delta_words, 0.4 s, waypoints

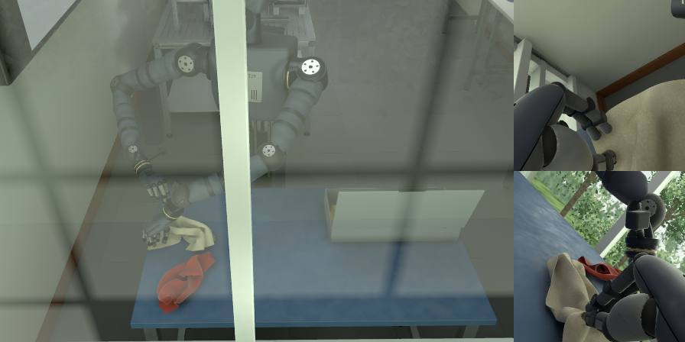R -341 1198 1406, 31 85 -42, 52 -52 -68, 0, tips 16 40 125, 21 51 126, 5 40 122, -10 43 56, -22 42 51. L -358 1257 1269, 1 100 0, 99 -1 15, 17, tips 15 -29 125, 24 -61 126, 6 -62 125, -10 -40 66, -22 -39 59. Base. Camera 1272, -1 60 80, 100 2 0

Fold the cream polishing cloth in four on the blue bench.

R near 1t503531485i498483493m499494496r500499500l501499501 L right 2 down 3 tipaway 0 close 16t500492500i500510500m500508500r500500500l501500500 B500500499
